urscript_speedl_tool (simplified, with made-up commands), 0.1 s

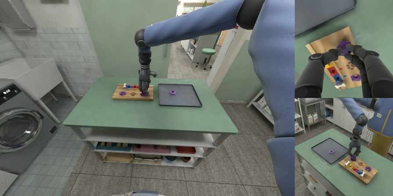R -16 473 625, 0 100 0, -48 0 -88, 7, tips 0 -15 177, 15 15 178, -15 13 178. Base. Camera 557, 0 67 74, 100 0 0

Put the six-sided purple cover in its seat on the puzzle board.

speedl(in_tool([-0.035, -0.003, 0.022, -0.06, -0.02, 0.09]), a=5)
rq_move(255)
set_thumb([0.000, 0.000, 0.000])
set_index([0.000, 0.000, 0.000])
set_middle([0.000, 0.000, 0.000])
set_base([0.000, 0.000, 0.00])
